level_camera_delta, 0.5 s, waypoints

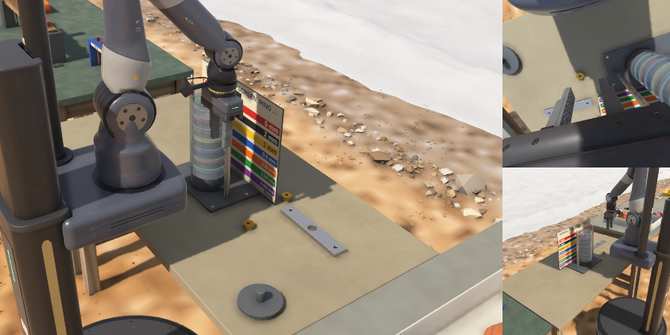R -39 704 1251, -1 100 2, -57 -2 82, 40. Base. Camera 975, 3 53 85, 100 -5 0

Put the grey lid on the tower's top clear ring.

R565616349498498499500
